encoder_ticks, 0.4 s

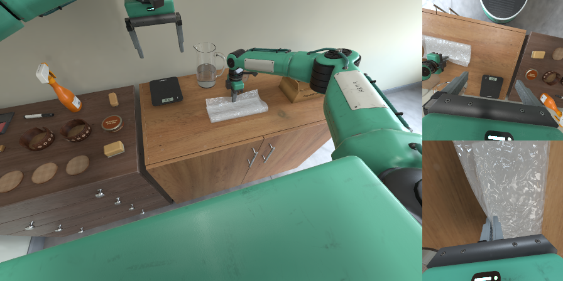R joints 82 35 -104 61 96 -77 -62, 711 -321 828, -11 0 -99, -99 3 11, 3. L joints 107 11 -89 73 -76 99 -116, 634 -17 1171, 0 0 -100, 0 100 0, 110. Torso joints 647. Camera 124 -21 1424, 52 -15 -84, -28 -96 0
2985,2442,869,2746,3137,1176,1343,3,3261,2168,1040,2881,1187,3172,729,110,647

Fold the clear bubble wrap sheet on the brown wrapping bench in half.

2984,2440,870,2744,3138,1176,1342,32,3261,2168,1040,2881,1187,3172,728,110,647
